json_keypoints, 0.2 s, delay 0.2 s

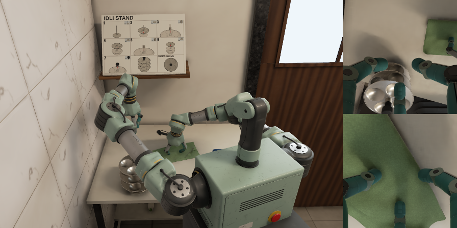R 632 11 22, 34 -3 -94, 40 -90 17, 60, tips 0 -38 147, 33 19 147, -33 19 147. L 617 227 220, 0 0 -100, 51 -86 0, 40, tips 0 28 146, 24 -14 147, -24 -14 146. Base. Camera -498 428 959, 81 -29 -51, -35 -94 -2
{"right": {"points": [590.2, 14.4, 134.4, 615.7, 47.0, 15.0, 647.4, -24.8, 28.7], "thumb": [0.0, -37.9, 146.6], "index": [32.8, 18.7, 146.6], "middle": [-32.6, 19.1, 146.6]}, "left": {"points": [616.6, 227.0, 340.1, 632.3, 201.7, 220.1, 601.8, 253.0, 220.1], "thumb": [0.0, 28.0, 146.4], "index": [24.1, -14.2, 146.9], "middle": [-23.9, -13.9, 146.4]}, "base": [0.0, 0.0, 0.000]}

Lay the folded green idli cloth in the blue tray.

{"right": {"points": [590.1, 13.8, 125.7, 616.9, 42.9, 6.9, 645.6, -21.8, 19.3], "thumb": [0.0, -33.5, 146.4], "index": [28.8, 16.7, 146.6], "middle": [-29.5, 16.5, 146.5]}, "left": {"points": [616.8, 226.9, 339.9, 632.4, 201.4, 219.8, 601.7, 253.1, 219.9], "thumb": [0.0, 28.0, 147.2], "index": [24.2, -14.3, 146.8], "middle": [-24.3, -14.4, 147.2]}}
